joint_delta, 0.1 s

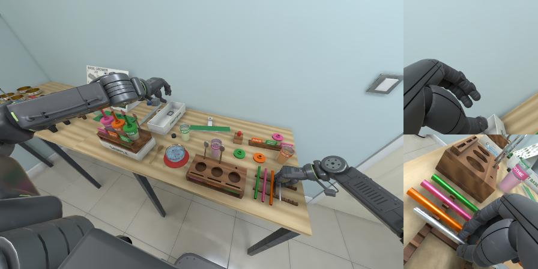R joints 55 48 -69 75 115 -66 -76, 512 -207 35, -8 14 -99, 6 99 14, 4, tips 13 31 105, 21 47 106, 5 48 106, -8 34 49, -18 34 43. L joints 120 81 -110 124 44 -50 63, 549 320 347, 52 -1 -86, -86 -1 -52, 20, tips 12 -23 105, 20 -56 105, 5 -56 105, -8 -34 56, -18 -33 50. Torso joints 775. Base. Head 19 43. Camera 132 27 601, 69 24 -68, 33 -95 0

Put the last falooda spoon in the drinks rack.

R530533486613461568580496t500509497i499496499m500495498r500500500l500500500 L501500501500502499499501t500500500i500500500m500500500r500500500l501501499 B500500500
